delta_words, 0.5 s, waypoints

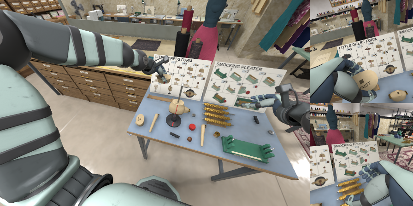R 364 296 265, -35 70 62, 87 0 50, 53, tips 13 6 104, 17 72 105, 3 72 105, -11 72 102. L 53 310 446, 57 82 0, -1 1 -100, 42, tips 13 -11 104, 17 -65 105, 3 -65 105, -11 -64 102. Base. Head 15 49. Camera 615, 0 75 66, 100 0 0

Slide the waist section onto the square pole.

R down 1 tipaway 0t500499500i501500500m500500500r500500500 L right 36 up 50 near 22 cw 15 close 16t501483498i500510499m501505499r500503500 B500500500
